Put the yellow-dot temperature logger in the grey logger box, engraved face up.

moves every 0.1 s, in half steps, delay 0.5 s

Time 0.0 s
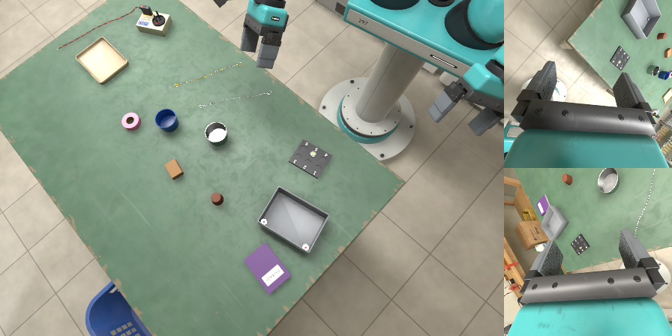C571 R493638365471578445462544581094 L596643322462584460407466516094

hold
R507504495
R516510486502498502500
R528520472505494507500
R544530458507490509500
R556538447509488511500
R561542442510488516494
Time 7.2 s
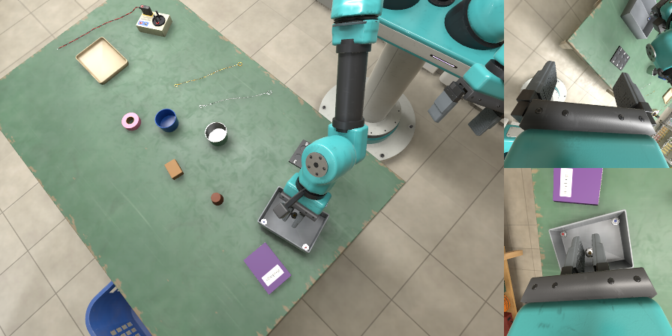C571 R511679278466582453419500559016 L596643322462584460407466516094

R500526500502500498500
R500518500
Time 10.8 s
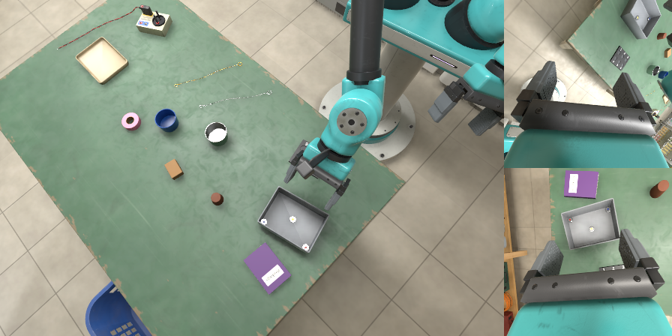C571 R520658290462577448420500560094 L596643322462584460407466516094

done
